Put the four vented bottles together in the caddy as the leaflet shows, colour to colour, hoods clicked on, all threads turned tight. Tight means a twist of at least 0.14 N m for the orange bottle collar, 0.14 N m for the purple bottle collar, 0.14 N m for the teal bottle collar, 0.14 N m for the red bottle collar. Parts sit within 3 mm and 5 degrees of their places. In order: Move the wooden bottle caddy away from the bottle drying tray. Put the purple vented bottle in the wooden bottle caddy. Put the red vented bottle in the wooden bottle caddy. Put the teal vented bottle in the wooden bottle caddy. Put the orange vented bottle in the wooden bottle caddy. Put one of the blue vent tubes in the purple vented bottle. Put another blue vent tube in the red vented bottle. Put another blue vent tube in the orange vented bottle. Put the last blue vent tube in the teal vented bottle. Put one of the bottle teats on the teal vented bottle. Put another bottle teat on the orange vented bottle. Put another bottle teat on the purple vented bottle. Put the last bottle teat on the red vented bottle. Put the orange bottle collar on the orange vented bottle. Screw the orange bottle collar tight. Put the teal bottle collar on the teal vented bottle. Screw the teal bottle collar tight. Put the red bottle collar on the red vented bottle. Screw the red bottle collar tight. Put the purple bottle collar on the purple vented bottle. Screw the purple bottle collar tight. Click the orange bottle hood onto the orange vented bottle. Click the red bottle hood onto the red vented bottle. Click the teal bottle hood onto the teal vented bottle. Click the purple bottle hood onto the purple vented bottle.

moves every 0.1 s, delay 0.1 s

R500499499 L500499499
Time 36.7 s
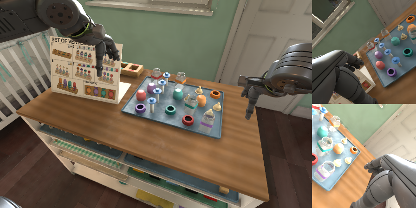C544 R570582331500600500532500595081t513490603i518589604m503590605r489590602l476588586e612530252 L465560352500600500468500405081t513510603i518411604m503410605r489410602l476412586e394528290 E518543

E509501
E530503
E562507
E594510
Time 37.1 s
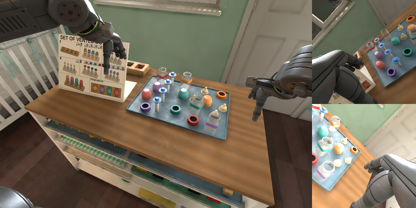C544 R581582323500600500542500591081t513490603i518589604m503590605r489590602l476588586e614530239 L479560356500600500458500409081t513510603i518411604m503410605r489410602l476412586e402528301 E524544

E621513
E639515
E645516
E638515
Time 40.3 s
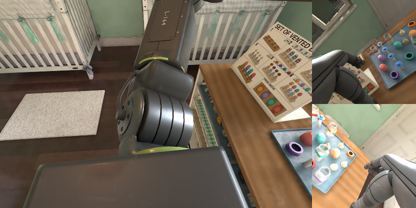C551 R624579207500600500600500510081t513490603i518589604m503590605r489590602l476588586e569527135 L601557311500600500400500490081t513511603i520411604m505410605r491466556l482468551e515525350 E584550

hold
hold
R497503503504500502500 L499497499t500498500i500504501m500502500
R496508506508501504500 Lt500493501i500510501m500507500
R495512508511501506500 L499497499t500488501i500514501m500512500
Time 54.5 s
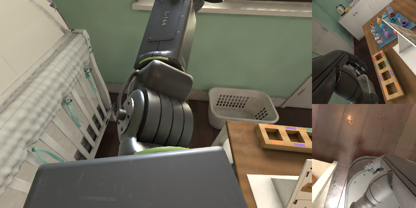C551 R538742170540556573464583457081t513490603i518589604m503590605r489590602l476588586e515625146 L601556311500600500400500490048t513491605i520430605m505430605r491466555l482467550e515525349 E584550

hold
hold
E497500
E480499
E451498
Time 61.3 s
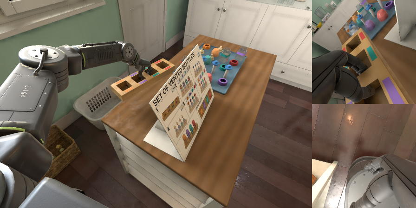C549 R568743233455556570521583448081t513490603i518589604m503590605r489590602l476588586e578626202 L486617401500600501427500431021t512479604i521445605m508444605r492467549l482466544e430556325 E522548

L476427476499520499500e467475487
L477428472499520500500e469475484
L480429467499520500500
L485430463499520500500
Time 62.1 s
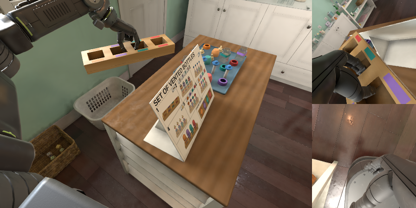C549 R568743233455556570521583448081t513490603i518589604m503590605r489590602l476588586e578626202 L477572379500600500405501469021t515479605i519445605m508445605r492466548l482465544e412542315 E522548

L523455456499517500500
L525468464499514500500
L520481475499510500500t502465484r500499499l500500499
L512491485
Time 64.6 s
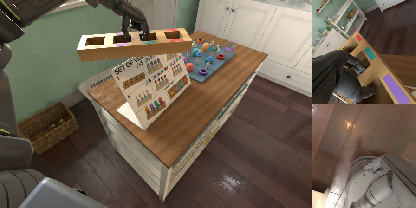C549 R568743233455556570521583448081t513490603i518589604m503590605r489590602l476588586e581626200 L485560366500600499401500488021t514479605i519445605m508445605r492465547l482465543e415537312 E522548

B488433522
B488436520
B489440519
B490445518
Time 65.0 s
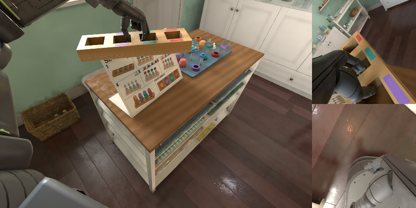C549 R568743233455556570521583448081t513490603i518589604m503590605r489590602l476588586e580626201 L485560366500600499401500488021t514479605i519445605m508445605r492465547l482465543e415537312 E522548

B491450516
B491456514
B492462512
B494469510
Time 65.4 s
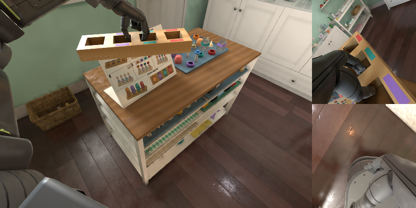C549 R568743233455556570521583448081t513490603i518589604m503590605r489590602l476588586e579626201 L485560366500600499401500488021t514479605i519445605m508445605r492465547l482465543e414537313 E522548

B495476508
B497483505
B498491502
B500497501
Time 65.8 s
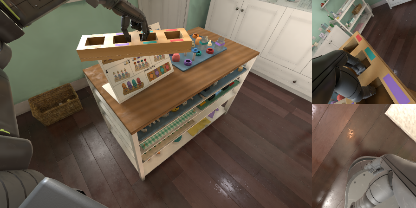C549 R568743234455555570521583448081t513490603i518589604m503590605r489590602l476588586e577626202 L485560366500600499401500488021t514479605i519445605m508445605r492465547l482465543e413537315 E522548

Lt502465484i499517494m497518492r500499500 B503498502
B507495503
B511491504
Li497515495m497518491 B515488506
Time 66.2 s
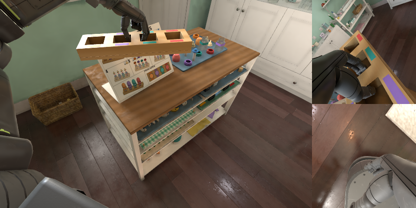C549 R569743233455556570521583448081t513490603i518589604m503590605r489590602l476588586e580626203 L486560366501600499401501488021t512479604i522445605m507444606r492464547l482465543e415537315 E522548

B519485508
Lt506466485i497514495 B522482509
Li498515494m500517492 B525479510
B529476511
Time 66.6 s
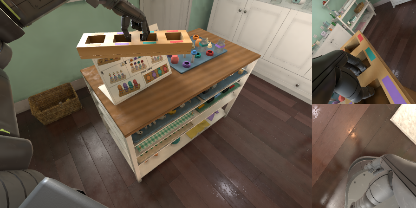C549 R568743233455556570521583448081t513490603i518589604m503590605r489590602l476588586e580626203 L486560366500600499401500488021t512479604i521445606m504444605r492464547l482465543e415537315 E522548

B532474513
B535472514
B538469515
B541466517
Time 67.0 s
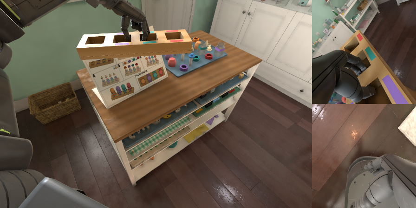C549 R568743233455556570521583448081t513490603i518589604m503590605r489590602l476588586e581626204 L486560366500600499401500488021t513479605i522445605m506444605r492464547l482465543e415537316 E522548

B544465518
B546463518
B548461519
B550460521
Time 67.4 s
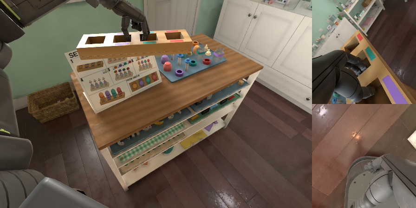C549 R568743233455556570521583448081t513490603i518589604m503590605r489590602l476588586e581626204 L486560366500600499401500488021t513479605i522445605m506444605r492464547l482465543e416537316 E522548

B552458521
B554457521
B556456522
B556455523
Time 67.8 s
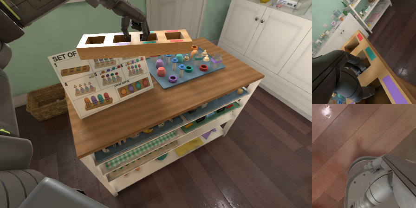C549 R568743233455556570521583448081t513490603i518589604m503590605r489590602l476588586e582626205 L486560366500600499401500488021t513479605i522445605m506444605r492464547l482465543e416537316 E522548

B557454523
B558454523
Lt505465484i496516495m499518492 B558454523
B558454523
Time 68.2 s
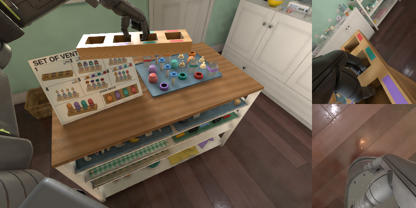C549 R568743233455556570521583448081t513490603i518589604m503590605r489590602l476588586e582626205 L485560366500600499401500488021t513479605i522445605m506444605r492464547l482465543e416537316 E522548

B558454523
B557454523
B556454523
B556455523
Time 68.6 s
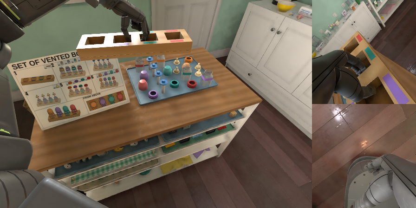C549 R568743233455556570521583448081t513490603i518589604m503590605r489590602l476588586e581626204 L485560366500600499401500488021t514478604i521444606m506444606r492464547l482465543e415537315 E522548

B555456522
B553457521
B552459521
B550460520
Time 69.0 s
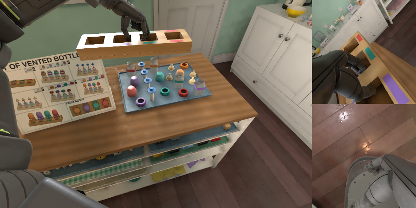C549 R568743233455556570521583448081t513490603i518589604m503590605r489590602l476588586e581626204 L485560366500600499401500488021t514478604i521444606m506444606r492464547l482465543e415537315 E522548

B547462519
B545464518
B543465517
B540467516
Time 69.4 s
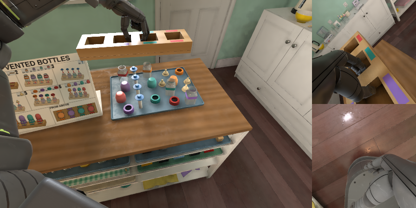C549 R568743233455556570521583448081t513490603i518589604m503590605r489590602l476588586e580626204 L485560365500600499401500488021t514478604i521444606m506444606r492464547l482465543e415537315 E522548

B537470515
B534472514
B531475513
B528478511
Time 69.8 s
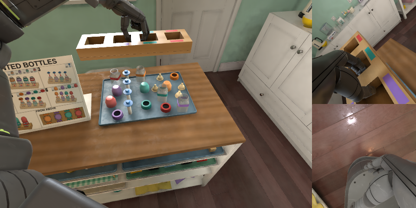C549 R568743233455556570521583448081t513490603i518589604m503590605r489590602l476588586e579626203 L485560365500600499401500488021t514478604i521444606m506444606r492464547l482465543e414537315 E522548

B525480510
B521483509
B517486507
B513489505
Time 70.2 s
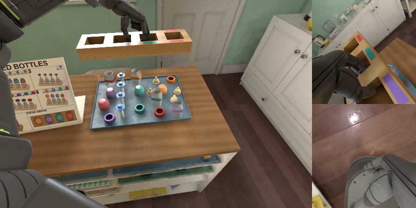C549 R568743233455556570521583448081t513490603i518589604m503590605r489590602l476588586e578626202 L485560365500600499401500488021t514478604i521444606m506444606r492464547l482465543e413537314 E522548

B510492504
B506495502
hold
hold
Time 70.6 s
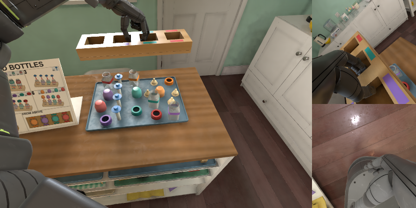C549 R568743233455556570521583448081t513490603i518589604m503590605r489590602l476588586e578626201 L485560365500600499401500488021t514478604i521444606m506444606r492464547l482465543e412537314 E522548

hold
L499506488
L499516476
L497532463
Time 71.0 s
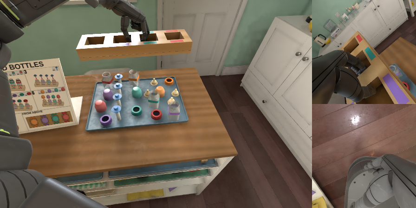C549 R568743233455556570521583448081t513490603i518589604m503590605r489590602l476588586e578626202 L485561364500600499401500488021t514478604i521444606m506444606r492464547l482465543e411538313 E522548

L496544455
L495554452
L496559452
L496562455
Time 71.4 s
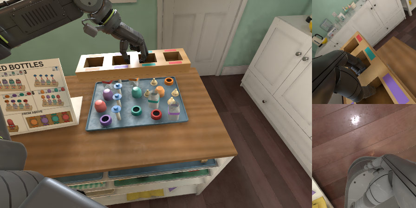C549 R568743233455556570521583448081t513490603i518589604m503590605r489590602l476588586e578626202 L484576350500600500401500488021t514478604i521444606m507444606r492464547l482465543e400546306 E522548

L497564457
L497566461500501500500t503466485i497517494m498518491e485516483
L497568464e488514487
L497570468
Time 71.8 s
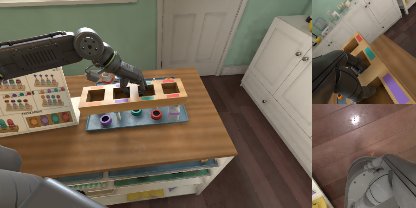C549 R568743233455556570521583448081t513490603i518589604m503590605r489590602l476588586e578626202 L483599337500600500401500488022t514478604i521444606m506445606r492464547l482465543e394552301 E522548

L498571472
L499571478
L499568483
L499557489
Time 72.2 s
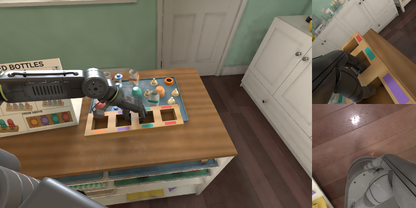C549 R568743233455556570521583448081t513490603i518589604m503590605r489590602l476588586e578626202 L482623328500600500401500488021t514479604i521444606m506445605r492464547l482465543e394558301 E522548

L499544493
L500526496
hold
hold
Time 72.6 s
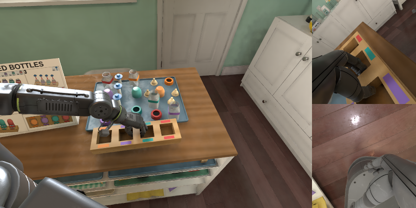C549 R568743233455556570521583448081t513490603i518589604m503590605r489590602l476588586e578626202 L482637326500600500401500489021t514479604i521444606m506445605r492464547l482465543e396561303 E522548

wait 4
L500498500
hold
hold
L500499500
hold
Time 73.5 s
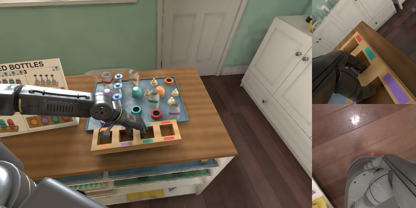C549 R568743233455556570521583448081t513490603i518589604m503590605r489590602l476588586e578626202 L482638327500600500401500489021t514479604i521444606m506445605r492464547l482465543e396561303 E522548

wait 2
L501502499
L501506499500501500500
L501511499e506502506
L501515499e507502507
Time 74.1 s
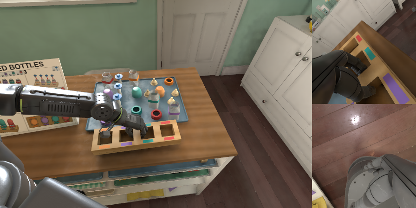C549 R568743233455556570521583448081t513490603i518589604m503590605r489590602l476588586e578626202 L482639327500600500401500489021t514479604i521444606m506445605r492464547l482465543e397561304 E522548

L501516499
L500514499
L499512499
L500509498t502466485
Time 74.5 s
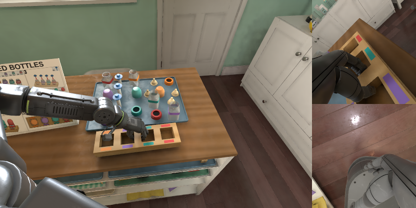C549 R568743233455556570521583448081t513490603i518589604m503590605r489590602l476588586e578626202 L482645327500600500401500489021t514479604i521444606m506445605r492464547l482465543e399563306 E522548

L500505499
hold
hold
L500501499t501474490i498513496m498514494
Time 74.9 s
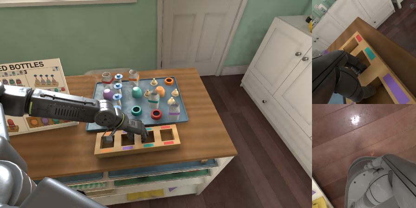C549 R568743233455556570521583448081t513490603i518589604m503590605r489590602l476588586e578626202 L482647327500600500401500489021t514479604i521444606m506445605r492464547l482465543e400563306 E522548

Lt500491498i500505499m499505499
L500500499t500501500i500499500m500499500
Lt500501500i500498500
Lt500501500i500498500m501498500
Lt500501500i500498500m501498500
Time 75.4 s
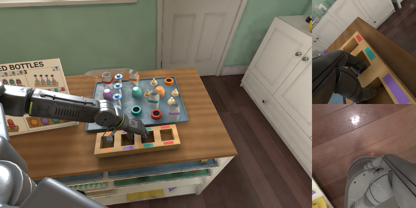C549 R568743233455556570521583448081t513490603i518589604m503590605r489590602l476588586e578626202 L482647327500600500401500489027t514482605i521442606m506442606r492464547l482465543e400563306 E522548

Lt500504500i500495500m500494500r500501501l500500501
Lt499509500i499491500m499490500r500500503l501502502
Lt499513500i499486500m499486500r500501503l500501503
Lm499489500r500501506
Ll500500505
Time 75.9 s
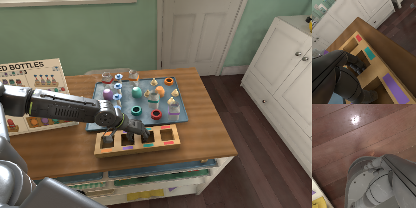C549 R568743233455556570521583448081t513490603i518589604m503590605r489590602l476588586e578626202 L482647327500600500401500489048t513491605i520431606m506430606r492465550l482467545e400563306 E522548

hold
Lr500500502
hold
L500497499
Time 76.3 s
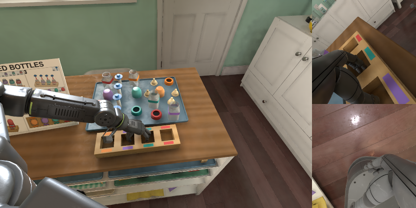C549 R568743233455556570521583448081t513490603i518589604m503590605r489590602l476588586e578626202 L482647327500600500401500489056t513495605i520427606m505426606r492466555l482467549e400563306 E522548

L500484499r500501501
L503469502500501500500
L513455511500504500500
L526450522500508500500
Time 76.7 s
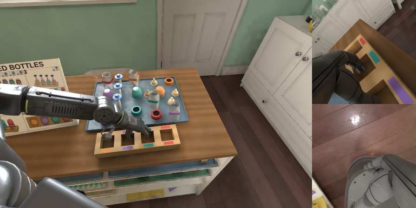C549 R568743233455556570521583448081t513490603i518589604m503590605r489590602l476588586e578626202 L483639328500600500400500491056t513495605i520427606m505426606r492467556l482467550e398561305 E522548

L540453533500511500500
L549459541500513500500e543488537
L555467545500513500500e554491540
L557473547501513500500e562495538
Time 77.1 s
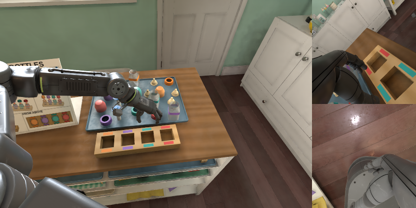C549 R568743233455556570521583448081t513490603i518589604m503590605r489590602l476588586e578626202 L498625341500600499400500504056t513495605i520427606m505426606r492467556l482467550e411557316 E522548

L558479547501512500500e565501533
L555484546501511499500e567505528
L546493538501509499500
L535500529501507499500
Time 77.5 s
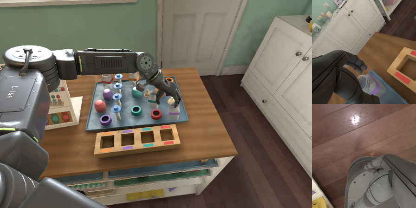C549 R568743233455556570521583448081t513490603i518589604m503590605r489590602l476588586e578626202 L516619356500600499402500518056t513495605i520427606m505426606r492467556l482467550e432558325 E522548

L520503516
L509503507501502500500
hold
hold
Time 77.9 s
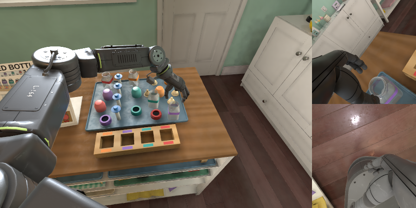C549 R568743233455556570521583448081t513490603i518589604m503590605r489590602l476588586e578626202 L522619360500600500402500522056t513495605i520427606m505426606r492467556l482467550e440560327 E522548

L499500500
hold
L499506500
L498517500
L499525499
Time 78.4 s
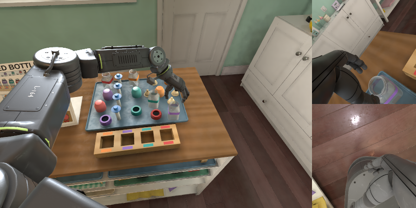C549 R568743233455556570521583448081t513490603i518589604m503590605r489590602l476588586e578626202 L522622360500600500402500522056t513495605i520427606m505426606r492467556l482467550e440561327 E522548

L499528499
L499522499
L499513499
hold
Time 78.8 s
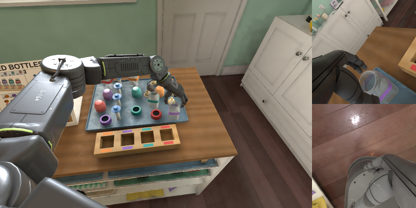C549 R568743233455556570521583448081t513490603i518589604m503590605r489590602l476588586e578626202 L521629360500600500402500522056t513495605i520427606m505426606r492467556l482467550e441566327 E522548

hold
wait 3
Lt500495500i500504500m500506500
Lt500489500i500509500m500511500
Lt500489500i500510500m500512500
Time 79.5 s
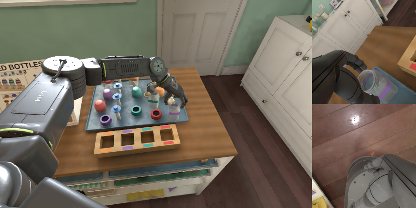C549 R568743233455556570521583448081t513490603i518589604m503590605r489590602l476588586e578626202 L521630360500600500402500522052t513493605i520429606m505429606r492467556l482467550e442566327 E522548

Lt500489500i500510500m500512500
Lt500501500m500501500
Lt500497499i500503499m500502498
Lt500489498i499504499m500505498r500500498l500500499
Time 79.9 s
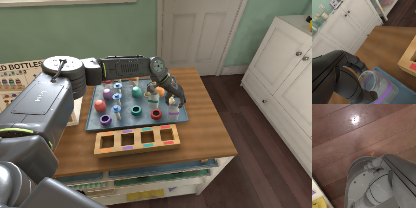C549 R568743233455556570521583448081t513490603i518589604m503590605r489590602l476588586e578626202 L521630360500600500402500522039t513489605i520438606m505437606r492467556l482467550e441566327 E522548

Lt501481496i499506498m500508497l501500498
L498492498t501486498i499505499m500506499r500500497
L494477495t501486498i499507499m500507498l501500498e490486500
L482466487500498499500r500500498l500500498e471476496
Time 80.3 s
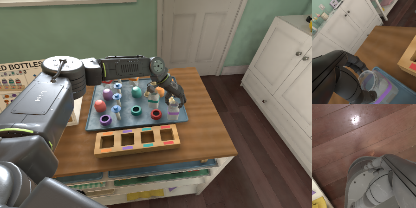C549 R568743233455556570521583448081t513490603i518589604m503590605r489590602l476588586e578626202 L521629360500600500402500522037t513486604i520437605m505437605r492467553l483467548e440564326 E522548

L464463474500496499500m500508498r500500498l500500498
L448468463500495500500t501485498i499508499r500500498l500500498
L438476455500495500500t501483497i499509498m500509498r500500498
L434485452499495500500t501481496i499510498m500510497r500500498l500500498
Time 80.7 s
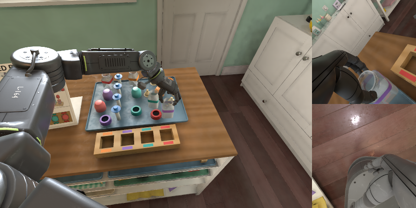C549 R568743233455556570521583448081t513490603i518589604m503590605r489590602l476588586e578626202 L509618352500600501402500517036t513487604i520438606m505438605r492467551l482467545e421556321 E522548

L432492450499496500500r500500498e430494454
L432498450499496500500i499509498l500499499
L434503451499496500500r499499499l500499499
L442508456498496500500
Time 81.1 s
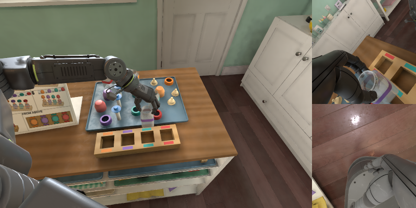C549 R568743233455556570521583448081t513490603i518589604m503590605r489590602l476588586e578626202 L487615336501600502401501512036t513487604i520438605m505438605r492467549l482466544e397556304 E522548

L454512465498496501500
L470512476
L484508487499499501500t502481496r500499499l500499499
hold
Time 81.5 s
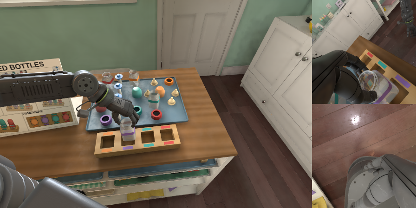C549 R568743233455556570521583448081t513490603i518589604m503590605r489590602l476588586e578626203 L472619326501600501400501508036t513487604i520438605m505438605r491466548l482466543e388557292 E522548

hold
hold
hold
hold
L502501499
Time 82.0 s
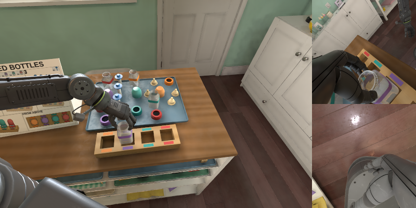C549 R568743233455556570521583448081t513490603i518589604m503590605r489590602l476588586e578626202 L471620325500600500400500508036t513487604i520438605m505438605r492465547l482465542e388557292 E522548

L503503499
L503505499
L502507499
L501513499
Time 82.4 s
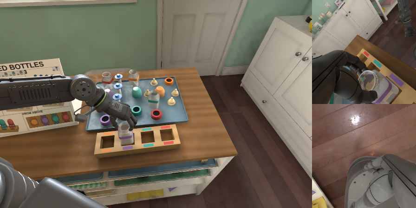C549 R568743233455556570521583448081t513490603i518589604m503590605r489590602l476588586e578626202 L472621325500600500400500508036t513487604i520438605m505438605r492465547l482465542e388557293 E522548

L500519499
L500520499
L500518499
L500511499
